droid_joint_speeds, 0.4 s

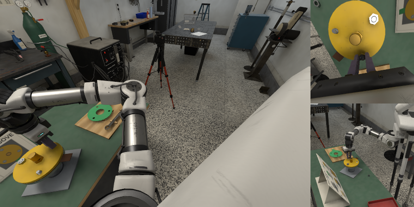R joints 36 97 -80 110 -80 97 -45, 671 158 137, 0 0 -100, 86 51 0, 18. Torso joints 678. Base. Camera 237 -48 575, 59 -43 -68, -59 -81 0

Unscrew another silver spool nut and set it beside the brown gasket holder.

[-0.01, -0.05, 0.04, 0.00, -0.03, 0.05, -2.09, 0.89, -0.001, 0.000, 0.000, 0.000]
